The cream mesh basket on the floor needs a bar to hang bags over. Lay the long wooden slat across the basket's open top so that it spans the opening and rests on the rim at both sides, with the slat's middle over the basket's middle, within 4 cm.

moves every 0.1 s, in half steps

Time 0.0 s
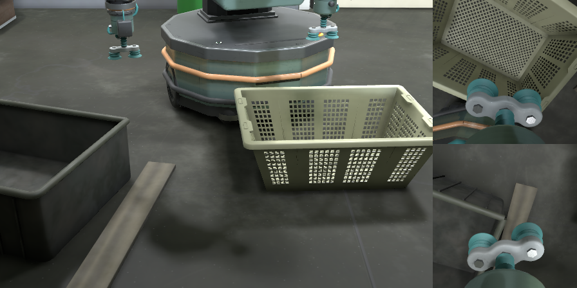C528 R446609569499600500596501528040e462486604 L563597567500600500404500472040e597502623

hold
R501502494 L504500502
R502506484500502500500 L509500505
R506516466500510500500 L519500508
R509524445500524500500 L531500514
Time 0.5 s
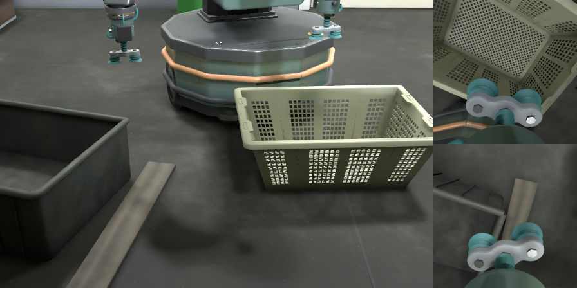C528 R447611564499600500597501524040e462488601 L566597568500600500404500472040e599501623

R510532429500542500500 L546500522
R511534421500558500500 L561500529
R511538421500568500500 L571500533
R511542423498570500500 L576498535
R511546427498570500500 L582498538
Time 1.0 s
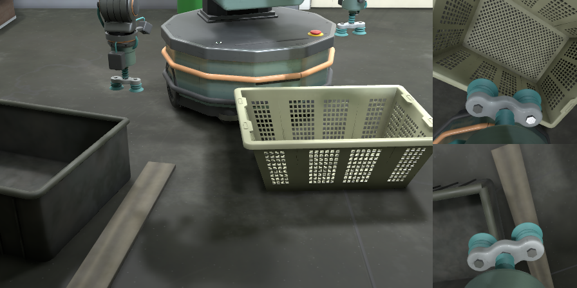C528 R450621543500600501595501469040e459501589 L583597576500600500404500472040e611497629

R510550429498570500500 L582500540
R510556433500572500500 L578500537
R510560435500572500500 L572500535
R509562441498572500500 L561500529
R508566447498570500500 L550500524
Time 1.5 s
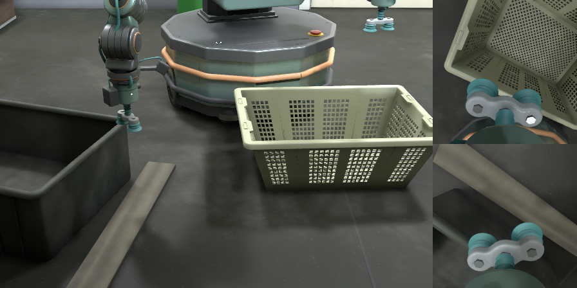C528 R453637527500600501556501417040e456521579 L602597585500600500404500472040e625494639

R508572451498570500500 L536500516
R507578457498572500500 L523500511
R504582464500572502500 L511500505
R503586472500570502500
R504592480498560500500 L502500500
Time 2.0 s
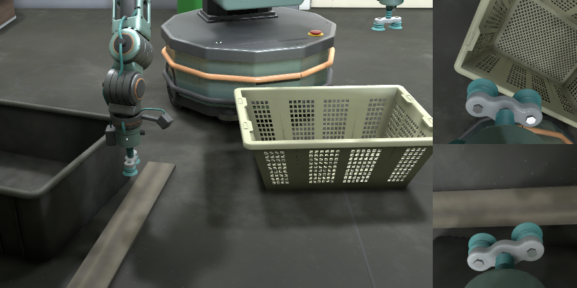C528 R454658517500600501496501400040e455545572 L606597587500600500404500472040e628493642

R504598486498544500500
R501590492498524500500
R502576498498508500500
R500556500
R500536500
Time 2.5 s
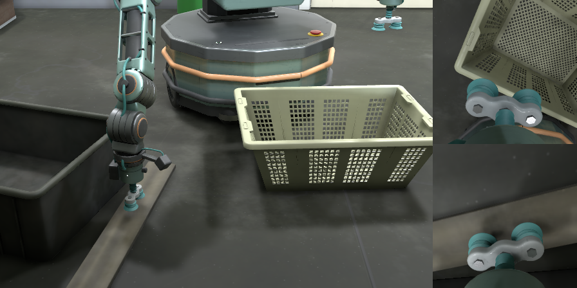C528 R454678516500600501480501402040e458568572 L607597587500600500404500472040e628493642

R500518500
hold
hold
hold
R500500500500500500460
R500502500
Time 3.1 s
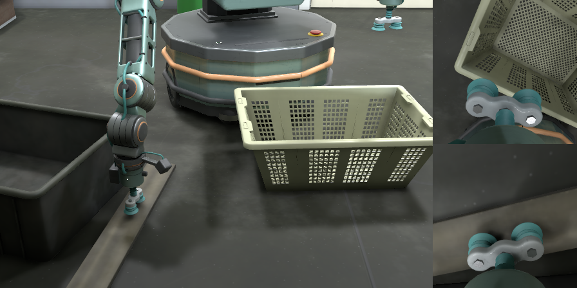C528 R454679516500600500481500402040e458570572 L607597587500600500404500472040e628493641

R500506498
R500510498
R500512500
R500512500
R502512500
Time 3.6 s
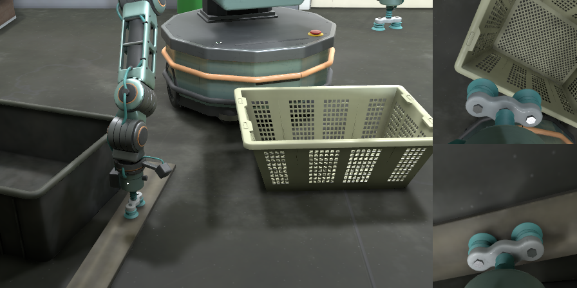C528 R454682516500600500481500402000e459573573 L607597587500600500404500472040e628493641

R502512500
R500510500
R500500500
hold
hold
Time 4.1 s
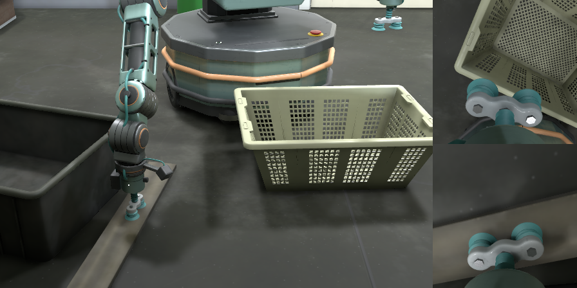C528 R454683516500600500481500402000e459575573 L607597587500600500404500472040e628493641

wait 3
R498488502
R500472502
R504446500
R509424505
R523404513
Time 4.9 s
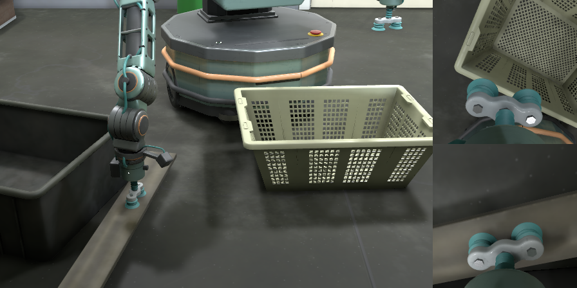C528 R455676516500600500481501402000e457563572 L607597587500600500404500472040e628493641

R536398522500496502500
R547398528500482502500
R553402532500466500500
R558408535500454500500
R562418538500446500500
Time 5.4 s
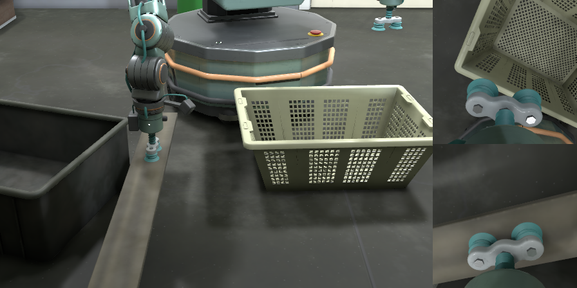C528 R467648524500600500502500400000e457534574 L607597587500600500404500472040e628493641

R568428542500444500500
R575436547500444500500
R583450550500444502500
R588462553500444500500
R590476555500444500500
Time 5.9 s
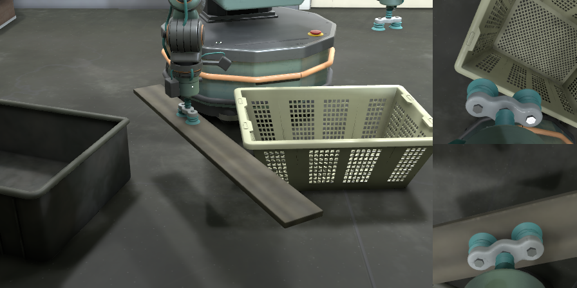C528 R487633536500600500552500415000e469516579 L607597587500600500404500472040e628493641

R592486555500444500500
R594494555500444500500
R592498555500444500500
R592500557500444498500
R592500557500446498500
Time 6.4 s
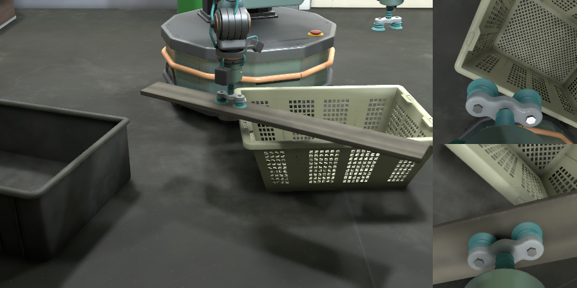C528 R512631551499600500588501453000e487510583 L607597587500600500404500472040e628493641

R592500555498446498500
R592502555498446500500
R592504555500450500500
R588508553500458498500
R575514545500472498500
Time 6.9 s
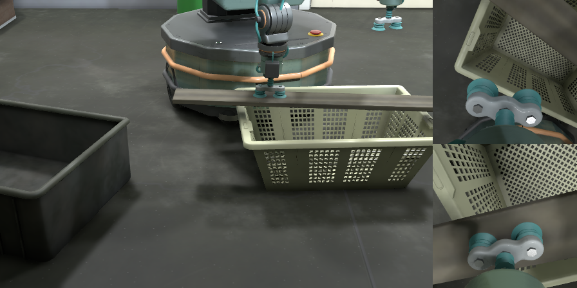C528 R536632566499600500600501498000e507510590 L607597587500600500404500472040e628493641

R560518535500488498500
R539516525
R522512515
R511506505
R504502500500498498500
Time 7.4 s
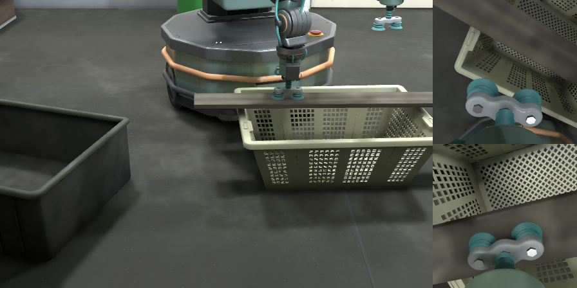C528 R546636572499600500600501504000e514514592 L607597587500600500404500472040e628493641

hold
R498498500500500498500
hold
R500502500
R500508500
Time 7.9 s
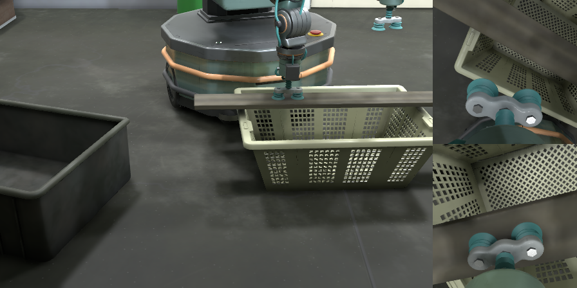C528 R546636572500600500600500504000e514514591 L607597587500600500404500472040e628493641

R500510500
R500510500
R500510500
R500512500
R500510500
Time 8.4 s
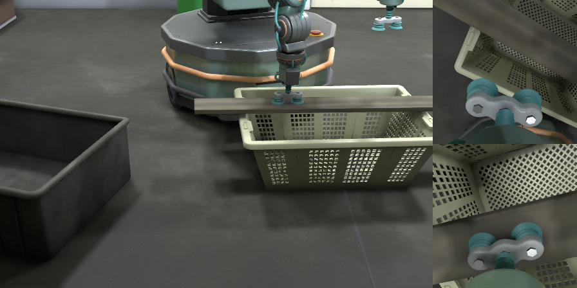C528 R546640572499600500600501504000e515516590 L607597587500600500404500472040e628493641

R500510500
R500510500
R500510500
R500510500
R500498500
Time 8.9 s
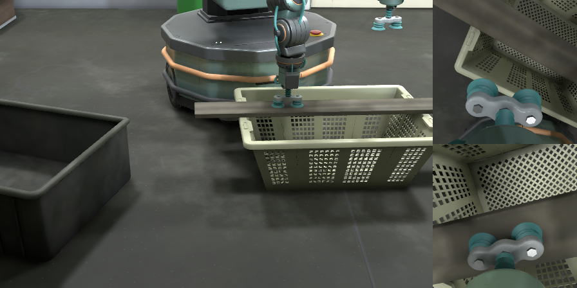C528 R546642572500600500600500504000e515518590 L607597587500600500404500472040e628493641

hold
hold
hold
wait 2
R500500500500500500530
hold
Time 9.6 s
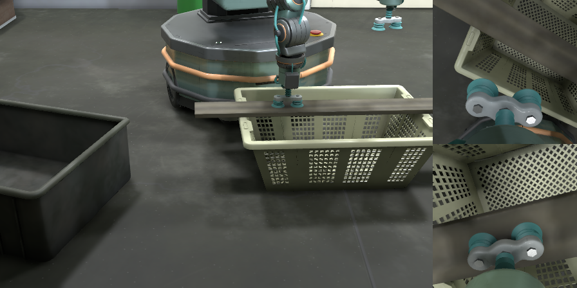C528 R546642572500600500600500504000e515518590 L607597587500600500404500472040e628493641

hold
hold
hold
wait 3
R500498500
R500492500
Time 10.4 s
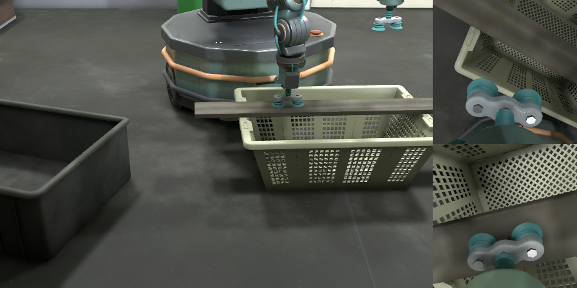C528 R546641572500600500600500504040e515518590 L607597587500600500404500472040e628493641

R500480500
R498464502
R495444507
R490424513
R484412518
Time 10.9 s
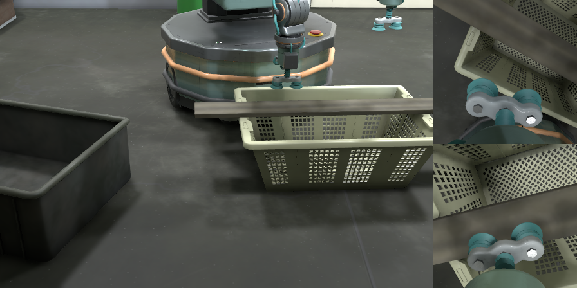C528 R544627574500600500600500504040e512508594 L607597587500600500404500472040e628493641

R481412524
R479422526
R483442522
R488464515
R493486507
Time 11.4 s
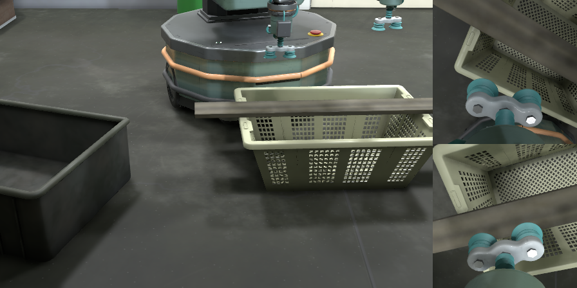C528 R540612579500600500600500504040e503493603 L607597587500600500404500472040e628493641

R498496502
R500500500
hold
hold
hold
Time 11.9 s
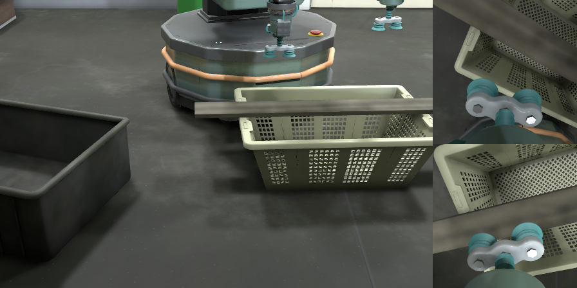C528 R540612579500600500600500504040e503493603 L607597587500600500404500472040e628493641

hold
hold
hold
hold
hold
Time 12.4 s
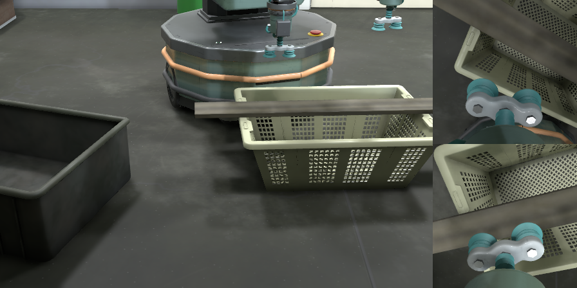C528 R540612579500600500600500504040e503493603 L607597587500600500404500472040e628493641

done
